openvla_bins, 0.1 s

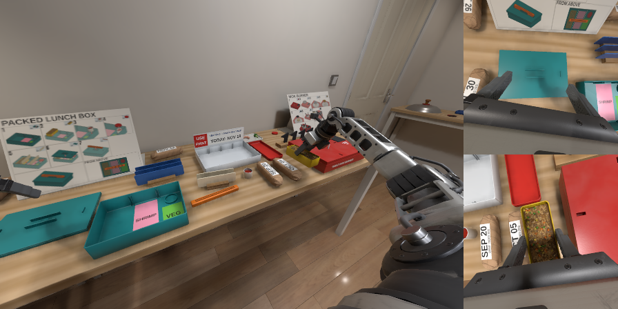R 320 -15 693, -23 53 81, 89 -22 40, 58. L -563 106 382, -12 47 87, 97 -11 20, 110. Base. Camera 1291, 0 -87 -49

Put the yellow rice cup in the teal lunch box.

115 127 121 128 128 128 115 128 128 128 128 128 128 255 128 128 128
